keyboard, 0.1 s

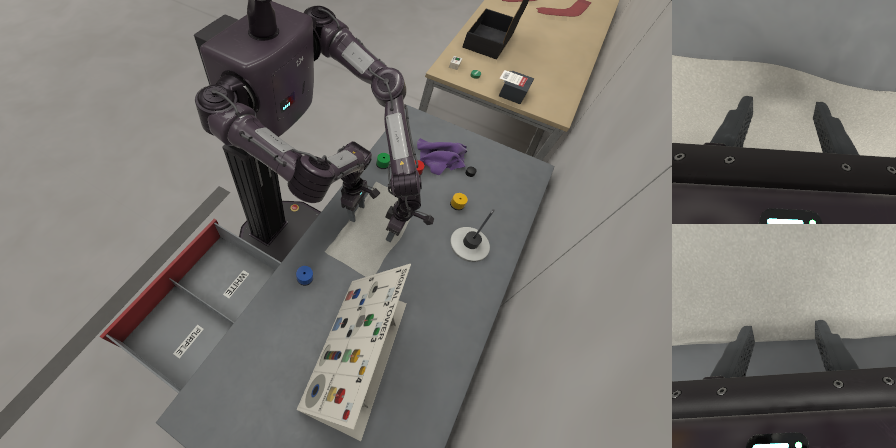R 107 1096 743, 17 98 -10, -50 0 -86, 60. L 232 1096 662, -7 100 4, -47 0 -88, 60. Base. Camera 1937, 2 85 53, 100 -3 0

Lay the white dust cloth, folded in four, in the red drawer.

R> f5 w1 L> f7
